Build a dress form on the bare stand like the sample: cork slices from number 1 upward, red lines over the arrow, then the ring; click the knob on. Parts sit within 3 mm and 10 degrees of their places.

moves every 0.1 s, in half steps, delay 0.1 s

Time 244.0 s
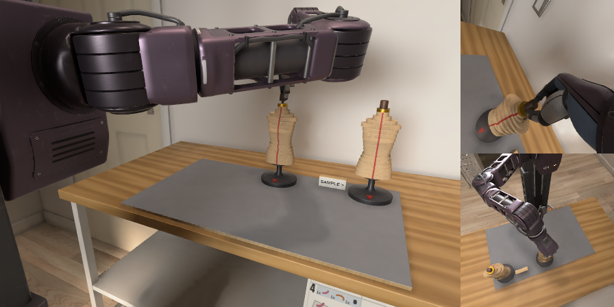C518 R538523454500600500494500600006t513526604i513553606m506537555r491535549l482534545e540495367

Rt500491500i500509500m500500502r500500501l500500501
Rt500493500i500507500m500501503r500499504l500499502
Rt500496500m500500505l501498503
Rt500499500i500501500m500500504r500499504
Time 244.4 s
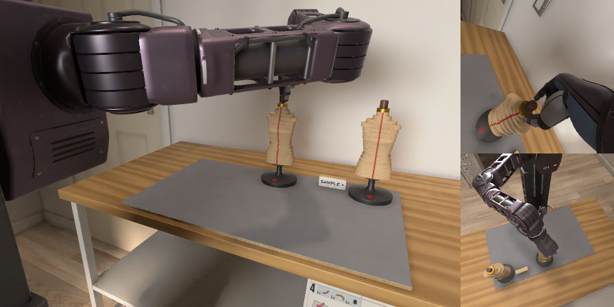C518 R538523454500600500494500600019t513518604i513561606m506537558r491534551l482533546e540495367

Rm499499503l500500501
Rl500500501
R496498498m500500501r500500502
Rl501500501
hold
Rl500501501
hold
R497496500
R497488500
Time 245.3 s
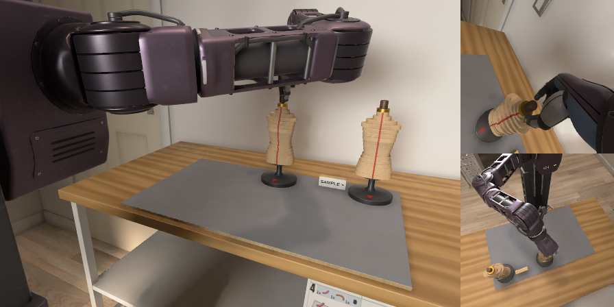C518 R538523454500600500494500600019t513517604i513562606m505537562r492534556l482533549e540495366

R496478498
R495474494
R495474488
R495480478
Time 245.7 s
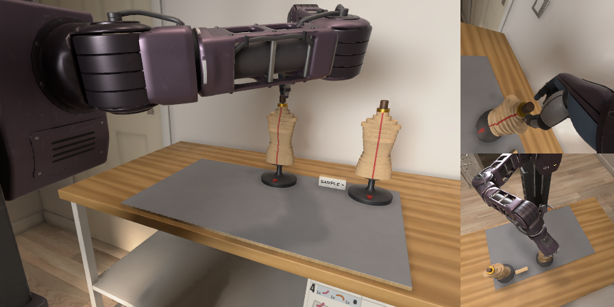C518 R538520454500600500494500600019t513517604i513562606m505537562r492534556l482533550e540494367

R494486471
R492496472
R495502481
R497506490
